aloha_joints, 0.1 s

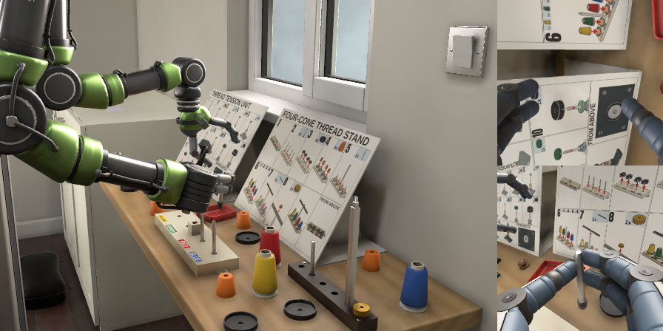R joints -13 -24 92 90 -68 -5, 377 18 155, 72 64 -27, 64 -76 -11, 2, tips 0 -10 144, 12 8 146, -12 9 146. L joints 15 -12 111 0 -99 -15, 462 300 152, 64 0 -76, -76 0 -64, 81, tips 0 50 146, 12 -48 147, -12 -48 147. Torso joints 726. Base. Camera 28 -1095 513, 33 90 -27, 94 -34 1
[0.264, -0.211, 1.935, -0.001, -1.721, -0.266, 0.64, 0.000, 0.050, 0.146, 0.012, -0.048, 0.147, -0.012, -0.048, 0.147, -0.227, -0.418, 1.608, 1.575, -1.178, -0.095, 0.01, 0.000, -0.010, 0.144, 0.012, 0.008, 0.146, -0.012, 0.009, 0.146, 0.726, 0.000, 0.000, 0.000]

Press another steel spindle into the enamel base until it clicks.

[0.264, -0.211, 1.935, -0.001, -1.721, -0.266, 0.64, 0.000, 0.050, 0.146, 0.012, -0.049, 0.147, -0.012, -0.049, 0.147, -0.464, -0.439, 1.532, 1.719, -1.014, -0.212, 0.00, 0.000, 0.003, 0.138, 0.012, -0.002, 0.141, -0.012, -0.006, 0.140, 0.726, 0.000, 0.000, 0.000]
